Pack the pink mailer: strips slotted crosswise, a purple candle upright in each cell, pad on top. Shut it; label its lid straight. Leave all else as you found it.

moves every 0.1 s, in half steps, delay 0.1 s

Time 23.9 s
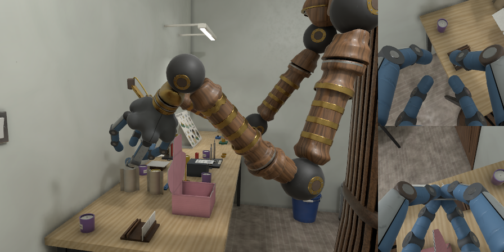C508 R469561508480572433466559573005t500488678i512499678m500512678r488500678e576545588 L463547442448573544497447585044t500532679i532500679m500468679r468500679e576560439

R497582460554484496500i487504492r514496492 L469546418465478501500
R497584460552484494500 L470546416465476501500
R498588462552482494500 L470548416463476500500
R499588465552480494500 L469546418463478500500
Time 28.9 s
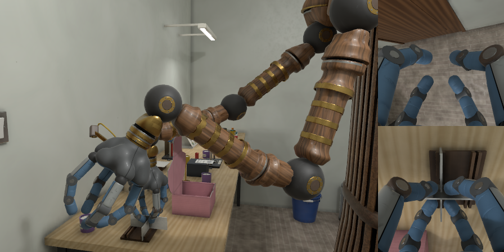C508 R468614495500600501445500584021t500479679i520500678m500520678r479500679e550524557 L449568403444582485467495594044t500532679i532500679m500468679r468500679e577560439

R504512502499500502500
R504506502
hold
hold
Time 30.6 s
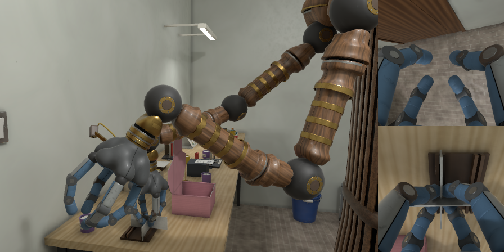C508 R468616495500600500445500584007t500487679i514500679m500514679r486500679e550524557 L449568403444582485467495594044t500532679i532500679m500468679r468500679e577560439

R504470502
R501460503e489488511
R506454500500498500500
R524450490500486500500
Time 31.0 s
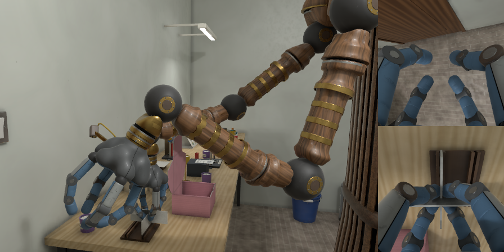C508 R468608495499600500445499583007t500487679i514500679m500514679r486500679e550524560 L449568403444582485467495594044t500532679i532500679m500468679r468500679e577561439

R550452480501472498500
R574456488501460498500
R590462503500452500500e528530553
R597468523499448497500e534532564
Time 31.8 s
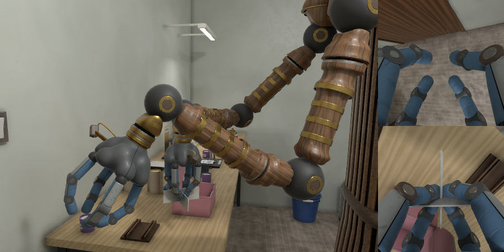C508 R501592503498600499405499532007t500487679i514500679m500514679r486500679e565536586 L449568403445582485467495594044t500532679i532500679m500468679r468500679e577560439

R567480580502448496500e537506578
R557484587502446496500e535496584
R548490594503446497500e534490586
R537496598503446497500e534482586
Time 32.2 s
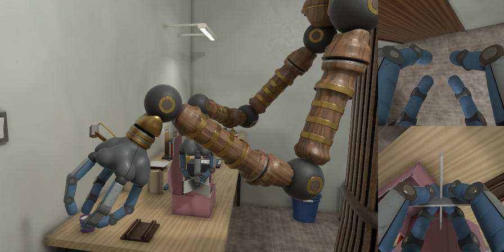C508 R513589521498600499400498493007t500487679i514500679m500513679r486500678e574537605 L449568403445582485467495594044t500532679i532500679m500468679r468500679e576561439

R527500598502448496500e532474585
R515504595502450496500e525468580
R506508589501454498500e520466571
R502508568501464498500
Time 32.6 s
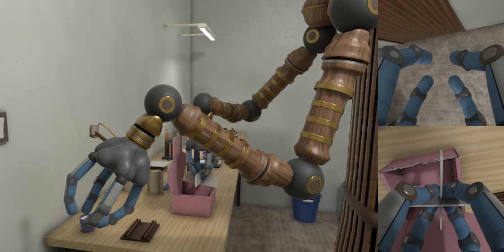C508 R516590541499600500410499456007t500487679i514500679m500513679r486500678e581531623 L449568403445582485467495594044t500532679i532500679m500468679r468500679e576561439

R499506545501476498500
R500502522
hold
hold
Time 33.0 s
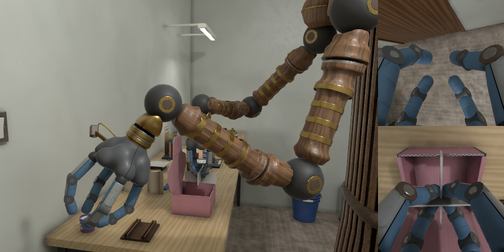C508 R515591548500600499415500447007t500487679i514500679m500513679r486500678e583529627 L449568403445582485467495594044t500532679i532500679m500468679r468500679e576561439

hold
hold
R502500501
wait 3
R488506502
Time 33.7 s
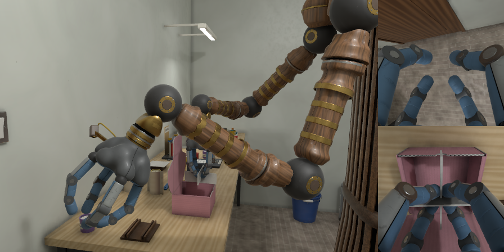C508 R515591547500600500415500447007t500487679i514500679m500513679r486500678e582529627 L449568403445582485467495594044t500532679i532500679m500468679r468500679e576561439

R476514505
R474522506500498500500
R479528504
R490538502m500492496r508498496
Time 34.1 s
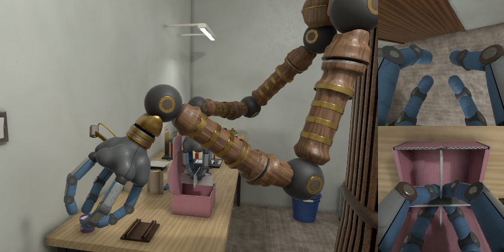C508 R511594548500600500415500447007t500487679i514500679m500513679r486500678e581529626 L449568403445582485467495594044t500532679i532500679m500468679r468500679e576561439

R499546502
R502550501
R504550502e506510492
R504550502e504508491
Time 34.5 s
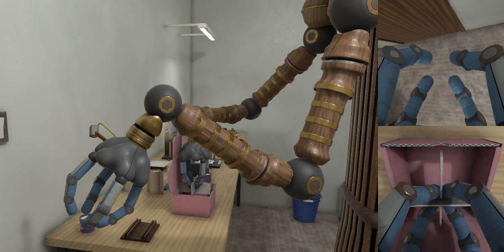C508 R509605548500600500416500447007t500487679i514500679m500513679r486500678e582532623 L449568403445582485467495594044t500532679i532500679m500468679r468500679e576561439

R502546501
R503536499
R502526501
R502520501
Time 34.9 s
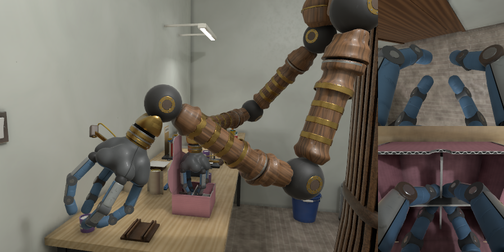C508 R509615548500600500415500447007t500487679i514500679m500513679r486500678e583534621 L449568403445582485467495594044t500532679i532500679m500468679r468500679e576560439

R502518501
R502510501
hold
hold
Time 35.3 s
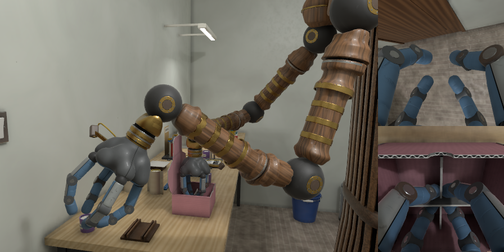C508 R509618548500600500416500446007t500487679i513500679m500513679r486500678e584535620 L449568403445582485467495594044t500532679i532500679m500468679r468500679e576560439

Rt500505498i494498497m500494497r506499497
Rt500502499i498499499m500498499r502500499
Rt500499500i501500500m500501500r499500500
Rt500499500i501500500r499500500
Rt500498500i502500500m500502500r498500500
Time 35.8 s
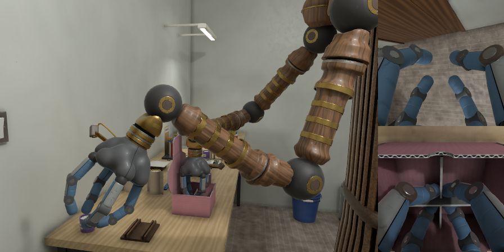C508 R509618548500600500416500447009t500486679i514500679m500514679r485500679e584535620 L449568403445582485467495594044t500532679i532500679m500468679r468500679e576560439

Rt500497500i503500500m500503500r497500500
Rt500496500i505500500m500505500r495500500
Rt500496500r496500500
Ri502500500r498500500
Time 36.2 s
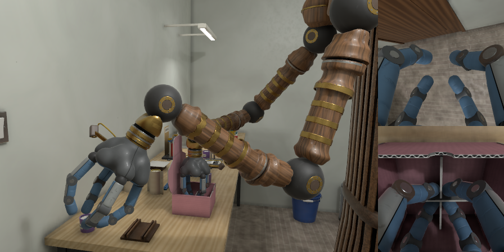C508 R509618548500600500415500447016t500482679i518500679m500518679r482500679e584535620 L449568403445582485467495594044t500532679i532500679m500468679r468500679e576560439

Rm500501500
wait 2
R502496501
R502482501
R504464502
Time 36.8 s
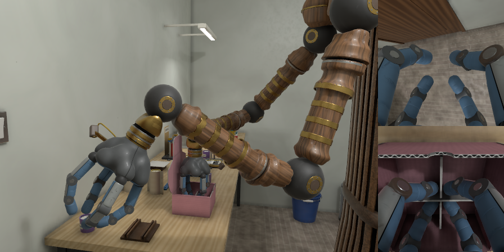C508 R509617548500600500415500447019t500480679i519500679m500519679r480500679e584534621 L449568403445582485467495594044t500532679i532500679m500468679r468500679e576560439

R508448501
R513440499e491484516
R526438496
R535440493
